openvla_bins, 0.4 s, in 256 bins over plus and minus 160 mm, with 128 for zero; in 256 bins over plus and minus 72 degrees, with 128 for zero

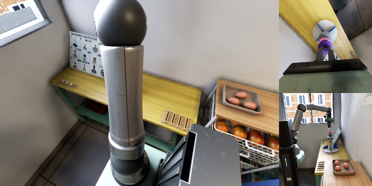R -104 -245 661, 0 63 77, -81 45 -37, 14. Camera 711, 0 -63 -77

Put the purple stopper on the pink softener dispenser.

127 136 149 128 128 128 17
